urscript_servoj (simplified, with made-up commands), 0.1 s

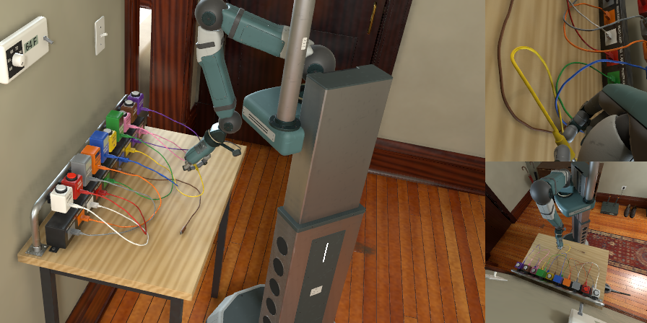R joints -52 66 134 -55 -48, 296 262 67, 42 -18 -89, 2 98 -19, 1, tips 18 35 106, 19 56 108, 7 45 63. Torso joints 857. Base. Camera -1180 1057 1216, 69 -46 -55, -49 -86 11
servoj([-0.9040, 1.1477, 2.3462, -0.9650, -0.8385])
rq_move(253)
set_thumb([0.018, 0.035, 0.106])
set_index([0.019, 0.056, 0.108])
set_middle([0.007, 0.045, 0.063])
set_torso([0.857])
set_base([0.000, 0.000, 0.0000])

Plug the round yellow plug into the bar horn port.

servoj([-0.9715, 0.9814, 2.3045, -0.6715, -1.0274])
rq_move(255)
set_thumb([0.018, 0.042, 0.103])
set_index([0.020, 0.050, 0.104])
